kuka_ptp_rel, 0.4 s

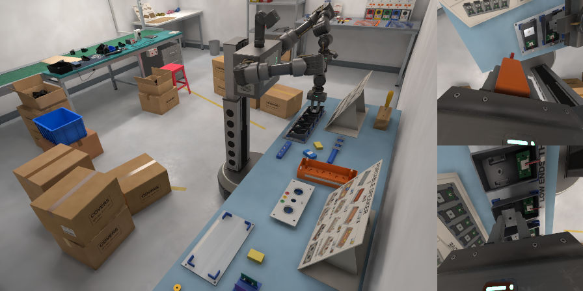R joints 103 -9 -108 98 -68 9 108, 428 52 70, 0 0 -100, -100 2 0, 25. L joints 132 37 -110 134 -71 28 152, 390 236 245, 0 0 -100, -55 -83 0, 42. Torso joints 679. Base. Camera 765 -1593 931, -46 68 -57, 85 52 -6

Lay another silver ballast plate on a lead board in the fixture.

R: PTP_REL {A1 -1.72, A2 -0.37, A3 -1.20, A4 -0.91, A5 0.64, A6 -1.46, A7 -0.62}
R: GRIP(13.8)
L: PTP_REL {A1 -0.02, A2 0.00, A3 -0.02, A4 -0.04, A5 -0.01, A6 -0.01, A7 -0.05}
L: GRIP(31.8)
